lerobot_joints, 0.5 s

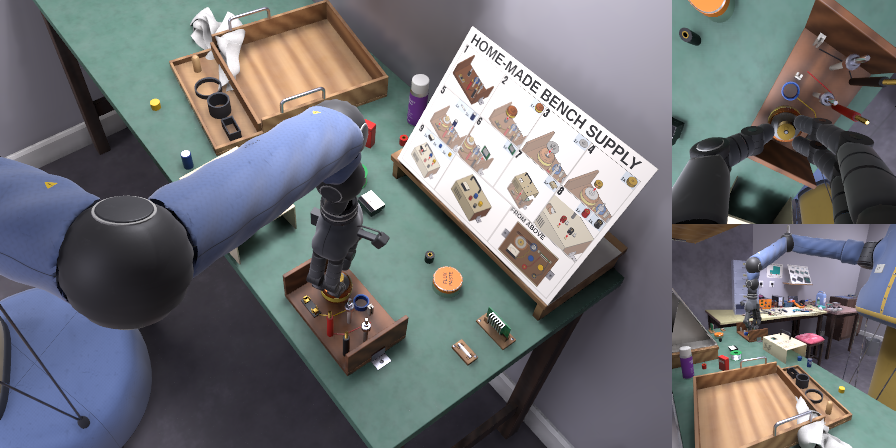R joints 103 43 -123 101 -64 5 -84, 762 -318 77, -1 0 -100, -65 -76 0, 24, tips 0 -24 176, 15 22 179, -15 22 178. Torso joints 739. Base. Camera 608 -993 1159, 13 58 -80, 98 -22 0
{"j1.pos": 103.0, "j2.pos": 43.4, "j3.pos": -123.5, "j4.pos": 100.9, "j5.pos": -64.4, "j6.pos": 4.7, "j7.pos": -83.9, "grip.pos": 16, "thumb_x.pos": 0.0, "thumb_y.pos": -24.1, "thumb_z.pos": 176.4, "index_x.pos": 15.2, "index_y.pos": 22.4, "index_z.pos": 178.5, "middle_x.pos": -15.2, "middle_y.pos": 22.2, "middle_z.pos": 178.0, "t1.pos": 738.7, "forward.pos": 0.0, "left.pos": 0.0, "turn_left.pos": 0.0}

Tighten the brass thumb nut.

{"j1.pos": 107.2, "j2.pos": 41.2, "j3.pos": -130.8, "j4.pos": 101.9, "j5.pos": -59.1, "j6.pos": 6.9, "j7.pos": -139.3, "grip.pos": 16, "thumb_x.pos": 0.0, "thumb_y.pos": -24.2, "thumb_z.pos": 176.4, "index_x.pos": 15.2, "index_y.pos": 22.1, "index_z.pos": 178.5, "middle_x.pos": -15.2, "middle_y.pos": 22.1, "middle_z.pos": 177.9, "t1.pos": 738.9, "forward.pos": 0.1, "left.pos": 0.0, "turn_left.pos": 0.0}
